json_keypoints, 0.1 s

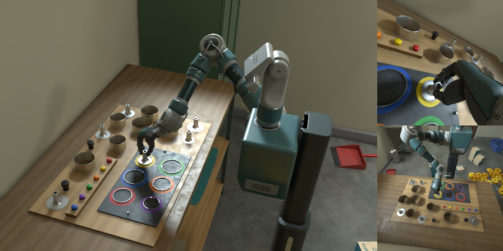R 519 -154 60, 5 7 -100, 92 -38 2, 11, tips 14 32 125, 25 60 127, 6 58 125, -10 43 55, -22 42 51. Base. Camera 20 1081 1135, 21 -79 -58, -96 -28 4
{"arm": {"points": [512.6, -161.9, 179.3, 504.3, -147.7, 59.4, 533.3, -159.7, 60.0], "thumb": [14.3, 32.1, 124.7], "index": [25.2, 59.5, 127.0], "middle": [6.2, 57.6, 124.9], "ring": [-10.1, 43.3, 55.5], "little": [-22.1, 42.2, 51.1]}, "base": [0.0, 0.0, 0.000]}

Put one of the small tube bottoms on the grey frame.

{"arm": {"points": [512.6, -161.5, 176.9, 503.1, -146.9, 57.0, 534.1, -159.6, 57.7], "thumb": [14.4, 31.4, 124.6], "index": [25.1, 60.3, 126.9], "middle": [6.2, 59.6, 124.9], "ring": [-10.2, 43.6, 55.2], "little": [-21.8, 42.2, 51.2]}}
